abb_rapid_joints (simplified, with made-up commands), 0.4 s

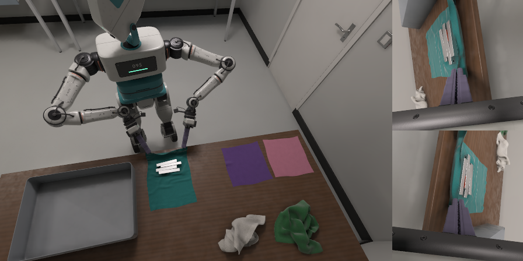R joints 78 39 -113 129 6 -70 24, 480 -71 860, 76 26 -59, 63 -10 77, 2. L joints 77 59 -107 123 16 -36 -5, 512 134 859, 67 -42 -61, -63 11 -77, 2. Torso joints 345. Base. Camera 988 -37 1888, -46 23 -86, 35 93 6
T_ROB_R: MoveAbsJ [77.7,39.0,-112.9,128.9,5.7,-70.3,24.0], v10, fine, tool0;
T_ROB_R: g_MoveTo 1.6;
T_ROB_L: MoveAbsJ [77.2,59.0,-107.4,122.8,15.6,-36.4,-5.0], v10, fine, tool0;
T_ROB_L: g_MoveTo 1.7;
Set_torso [345.4];
Set_base [0.0,0.0,0.0];

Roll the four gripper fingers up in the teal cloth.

T_ROB_R: MoveAbsJ [81.6,38.5,-110.4,127.6,16.7,-69.2,21.1], v40, fine, tool0;
T_ROB_R: g_MoveTo 3.2;
T_ROB_L: MoveAbsJ [84.3,56.7,-110.1,120.9,28.5,-37.2,-10.2], v80, fine, tool0;
T_ROB_L: g_MoveTo 4.3;
